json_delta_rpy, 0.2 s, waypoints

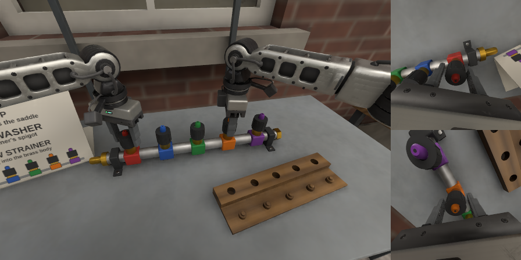R 521 -142 920, 0 0 -100, -99 13 0, 52. L 484 156 920, 0 0 -100, 37 93 0, 52. Base. Camera 124 -7 1251, 76 -6 -65, -8 -100 0

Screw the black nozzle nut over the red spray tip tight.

{"right": {"position": {"x": 0.0, "y": 0.1, "z": 1.6}, "rotation": {"roll": 0.0, "pitch": 0.0, "yaw": 27.6}, "grip": 0.48}, "left": {"position": {"x": 0.0, "y": 0.0, "z": 1.0}, "rotation": {"roll": 0.0, "pitch": 0.0, "yaw": 27.7}, "grip": 0.48}}
